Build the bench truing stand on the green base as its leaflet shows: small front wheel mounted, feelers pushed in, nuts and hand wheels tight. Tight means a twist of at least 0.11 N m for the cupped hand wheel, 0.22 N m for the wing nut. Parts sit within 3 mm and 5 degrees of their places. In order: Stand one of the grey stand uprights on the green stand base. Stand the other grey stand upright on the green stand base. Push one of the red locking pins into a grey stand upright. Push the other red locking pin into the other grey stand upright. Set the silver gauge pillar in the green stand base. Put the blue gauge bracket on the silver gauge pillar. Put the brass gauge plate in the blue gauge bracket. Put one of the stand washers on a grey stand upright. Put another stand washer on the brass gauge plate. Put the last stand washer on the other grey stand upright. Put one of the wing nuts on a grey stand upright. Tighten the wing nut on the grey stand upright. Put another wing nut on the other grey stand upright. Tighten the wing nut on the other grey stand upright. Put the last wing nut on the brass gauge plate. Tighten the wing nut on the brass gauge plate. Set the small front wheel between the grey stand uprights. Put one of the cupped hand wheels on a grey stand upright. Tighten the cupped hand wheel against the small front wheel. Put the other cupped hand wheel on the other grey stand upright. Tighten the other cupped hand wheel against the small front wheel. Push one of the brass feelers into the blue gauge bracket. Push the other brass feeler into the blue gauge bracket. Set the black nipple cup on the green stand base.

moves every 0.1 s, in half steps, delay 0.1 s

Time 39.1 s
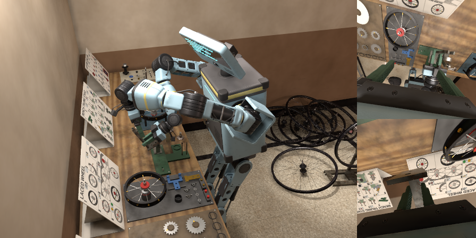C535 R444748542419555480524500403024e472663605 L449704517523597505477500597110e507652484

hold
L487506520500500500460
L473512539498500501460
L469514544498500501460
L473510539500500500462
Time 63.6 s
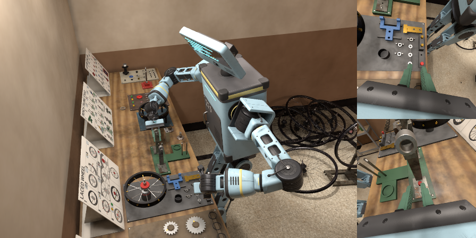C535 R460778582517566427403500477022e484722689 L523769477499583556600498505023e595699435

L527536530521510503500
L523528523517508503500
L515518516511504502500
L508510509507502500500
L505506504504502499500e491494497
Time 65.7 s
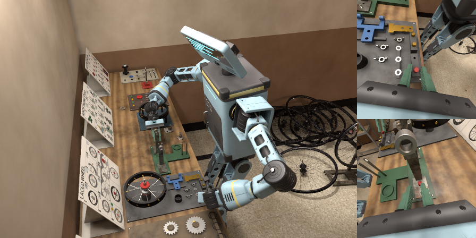C535 R460778582517566427403500477022e484722689 L528786484501572570600500499018e586698433

hold
hold
hold
L500480500
L496458505
L480448518500498500500
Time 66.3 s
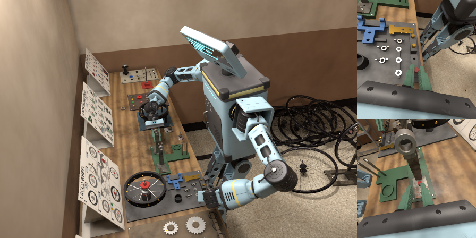C535 R460778582517566427403500477022e484722689 L528783484501572570600500499012e587698433

L463446534
L446448549500496500500
L435452557
L431460562501496502500e430498496
L428466566501496502500e422500498
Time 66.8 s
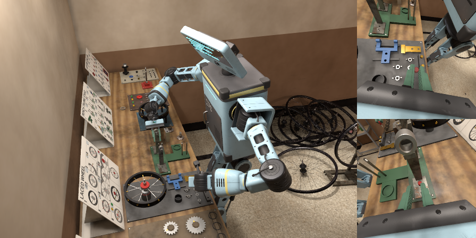C535 R460778582517566427403500477022e484722689 L515769495500572569600500501012e581696432

L433478565503494501500e416496503
L436486559e418494506
L442494550500496500500
L446498549500496500500
L439508557500496500500
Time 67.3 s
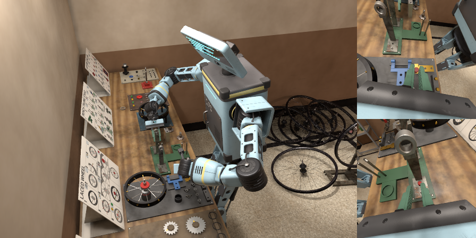C535 R460778582517566427403500477022e484721689 L499765510498572570600500504012e560695433

L429514563501496502500
L427524564499494503500
L430532565e407512544
L435538562500496500500e414516547
L442544557500496500500e426524548
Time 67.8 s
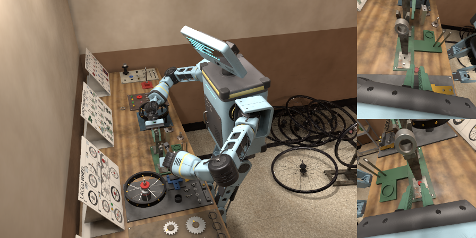C535 R460778582517566427403500477022e484721689 L479771528495572569600500508012e535698441

L456538546e445524541
L471528536e463518531
L481524526501498502500e472514523
L487520523e479512519
L493512514e487508513
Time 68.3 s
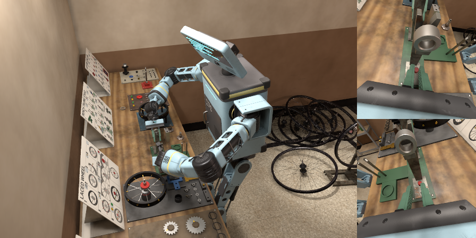C535 R460778582517566427403500477022e484721689 L470779538493572569600500510012e520703451

L496504508e494502506
Le499502503
hold
hold
hold
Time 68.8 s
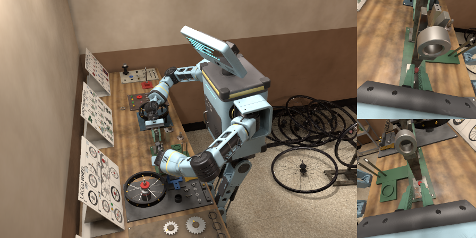C535 R460778582517566427403500477022e484721689 L468780540493572569599500510012e519705453

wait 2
L500502500
L499504498
L497508499502498499500
L497510499
L499510498
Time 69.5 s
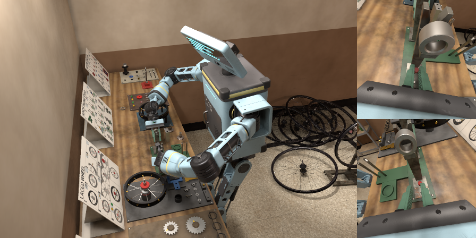C535 R460778582517566427403500477022e484721689 L468781540493572570599500510012e519706453

L499510498
L500512500
L500510500
L500510500
L500510500
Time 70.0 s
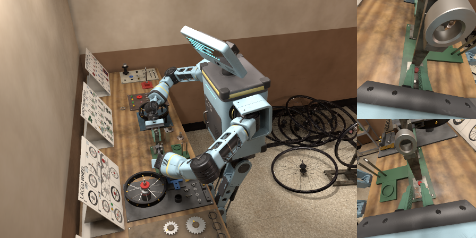C535 R460778582517566427403500477022e484721689 L468784540493571570599500511012e519708454

L500510500502500499500
L500510500
L500510500
L500508500
hold
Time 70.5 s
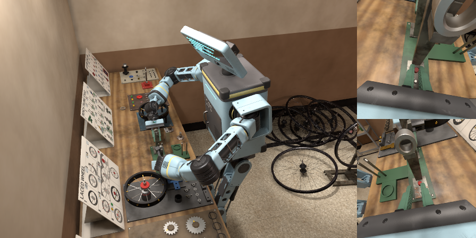C535 R460778582517566427403500477022e484721689 L468787540493571570599499511012e519710454

hold
L500500500
hold
hold
hold
R484488501507498503532 L500500500500500500510
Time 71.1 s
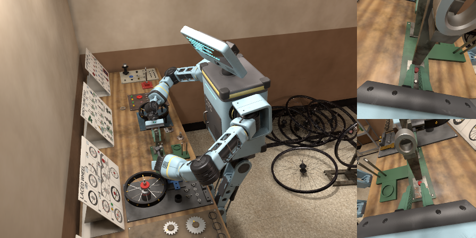C535 R460778582517566427403500477022e484721689 L468787540493571570599499511012e519710454

R466474503512498504500
R446456505522498507500 L504490492
R434446509530498509500 L509480485
R442444517537496512500 L512470475
R462452525542494513500 L514468474
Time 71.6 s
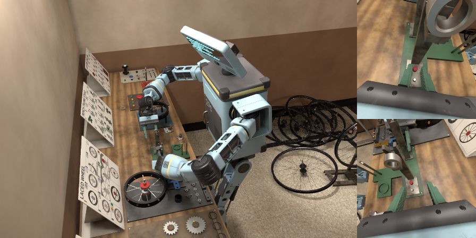C535 R449770583515577438403499475054e478715684 L469785538493571570599499511022e520709453

R483466528538496511500 L511472481
R503482527530498509500 L508478487
R524496532529498507500 L506488494
R543502541534496509500 L501496497
R567512547537494509500e502476506
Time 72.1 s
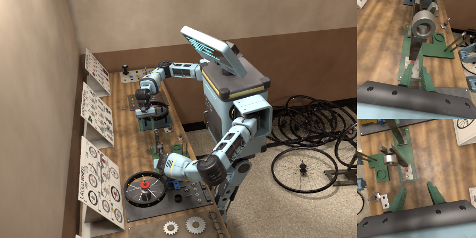C535 R446762590508594466404498472054e473705680 L472778534493571570599499511022e525705448

R583522551534494509500e504484509
R587526546529496507500e505496508
R583530539525498505500e502506503
R558520527517498503500
R537514516510498501500
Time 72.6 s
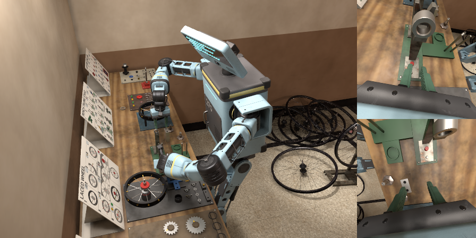C535 R465767602501600493405499468054e474702682 L472779534493571571599499511022e525705448

R518506510
R508504504502500499500
R504502502502500499500
hold
hold
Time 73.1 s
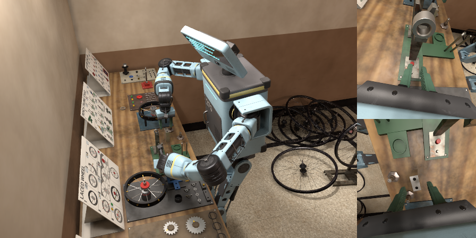C535 R472770606500600500406500467054e474703682 L472779534493571570599499511022e525705448

hold
hold
R503518501502500499500
R503536501503500498483
R503542501
R501538502
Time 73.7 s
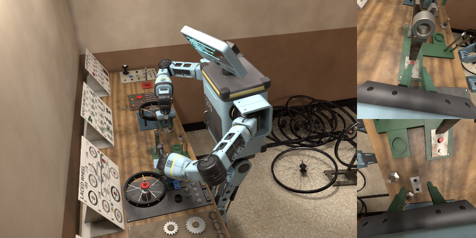C535 R473774606501600501406501467050e474705681 L472779534493571570599499511022e525705448

R501534502501500502500
R501528502
R500518500
R500506500
hold
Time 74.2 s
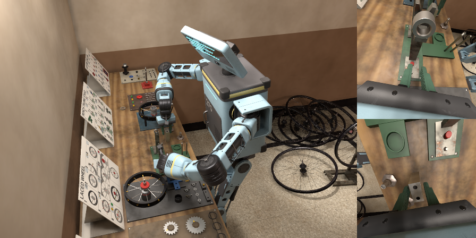C535 R473781606500600502406501467037e474709680 L472779534493571570599499511022e525705448

R500500500500500500463
R500500500
hold
hold
hold
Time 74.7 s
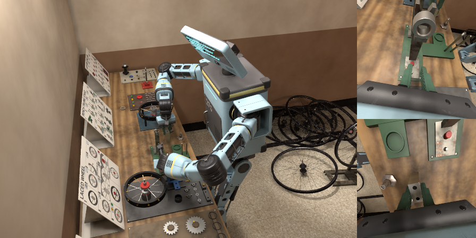C535 R473782606500600502406501467024e474709680 L472779534493571570599499511022e525705448

hold
R502478499
R502456496499496498500
R508446483499484498500
R518446469500470500500e478472474
R526442456500456500500e470468458
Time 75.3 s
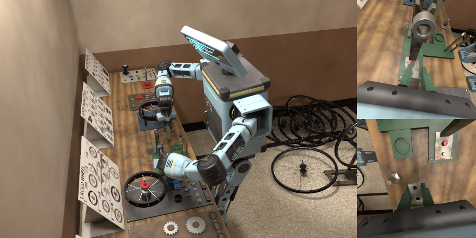C535 R474773603501600501409501459024e473706680 L472778534493571570599499511022e525705448

R534438449499446498500
R536440445499442498500
R537444443499440498500
R537452443499440498500
R537456443499440498500 L500500500
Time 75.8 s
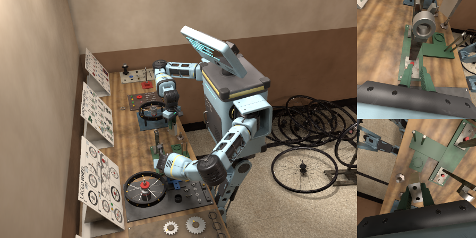C535 R484757589500600501441501419024e465698665 L472778534493571570599499511022e525705448

R538462444499442498500
R538466444497442499500
R537472443497440499500e489478428
R536478445499442498500
R534484449499446498500
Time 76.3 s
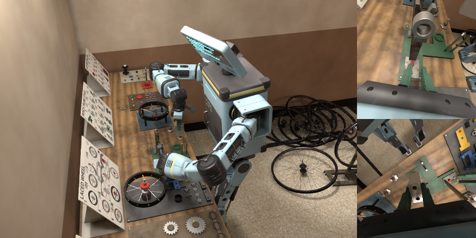C535 R493749576500600501488501401024e460692646 L472778534493571570599499511022e525705448

R528492455497454499500
R519508471498470501500
R508522487500486500500
R503520498
R502510499
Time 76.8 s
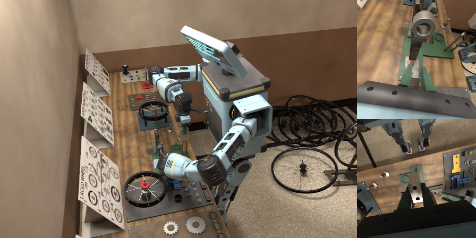C535 R500750566501600500524500403024e460693633 L472779534493571571599499511022e525705448

hold
R500502500500500500500
hold
hold
R500498500
hold
